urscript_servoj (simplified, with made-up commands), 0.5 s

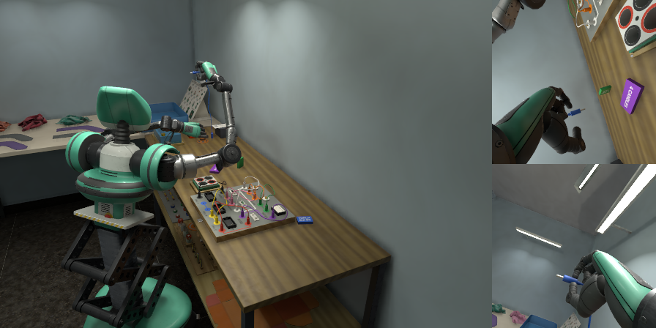R joints 97 39 -29 89 111 -40 -9, 571 -99 1360, 37 88 -30, 27 20 94, 1, tips 18 35 106, 20 56 108, 7 45 63, -10 43 55, -22 42 50. L joints 99 21 -72 112 38 -63 -15, 556 -117 1025, 88 1 -48, -1 100 0, 25, tips 16 -20 106, 16 -75 108, 7 -44 74, -10 -40 66, -21 -39 59. Torso joints 149. Base. Camera -1002 -1046 1667, 84 36 -41, 39 -92 0
right: servoj([1.6939, 0.6878, -0.5025, 1.5448, 1.9344, -0.6978, -0.1632])
right: rq_move(253)
right: set_thumb([0.018, 0.035, 0.106])
right: set_index([0.020, 0.056, 0.108])
right: set_middle([0.007, 0.045, 0.063])
right: set_ring([-0.010, 0.043, 0.055])
right: set_little([-0.022, 0.042, 0.050])
left: servoj([1.7314, 0.3671, -1.2591, 1.9578, 0.6643, -1.1005, -0.2704])
left: rq_move(189)
left: set_thumb([0.016, -0.020, 0.106])
left: set_index([0.016, -0.075, 0.108])
left: set_middle([0.007, -0.044, 0.074])
left: set_ring([-0.010, -0.040, 0.066])
left: set_little([-0.021, -0.039, 0.059])
set_torso([0.149])
set_base([0.000, 0.000, 0.0000])

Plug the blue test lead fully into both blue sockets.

right: rq_move(255)
right: set_thumb([0.019, 0.043, 0.102])
right: set_index([0.020, 0.048, 0.104])
right: set_ring([-0.010, 0.042, 0.055])
right: set_little([-0.021, 0.042, 0.050])
left: servoj([1.7306, 0.3671, -1.2597, 1.9568, 0.6637, -1.0992, -0.2709])
left: set_thumb([0.016, -0.019, 0.106])
left: set_little([-0.021, -0.040, 0.059])
